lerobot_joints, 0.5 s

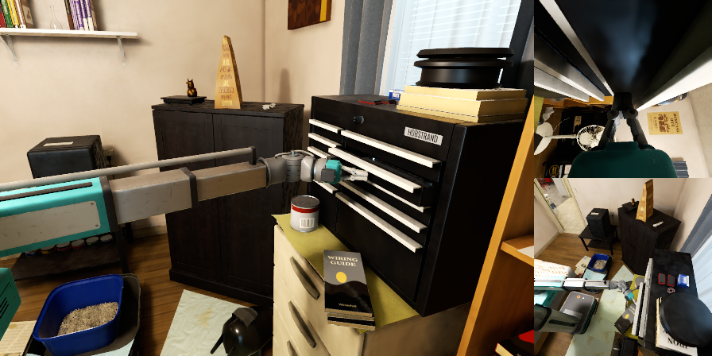R joints 79 153 174 -90 -52 0, 85 -940 309, -64 -77 0, -1 0 100, 0. Torso joints 659. Camera -549 -442 583, 88 -32 -35, -34 -94 0
{"j1.pos": 78.5, "j2.pos": 152.8, "j3.pos": 174.5, "j4.pos": -89.7, "j5.pos": -51.5, "j6.pos": 0.2, "grip.pos": 0, "t1.pos": 659.1}

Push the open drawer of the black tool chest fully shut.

{"j1.pos": 79.1, "j2.pos": 173.0, "j3.pos": 194.4, "j4.pos": -89.6, "j5.pos": -50.8, "j6.pos": 0.2, "grip.pos": 0, "t1.pos": 659.1}
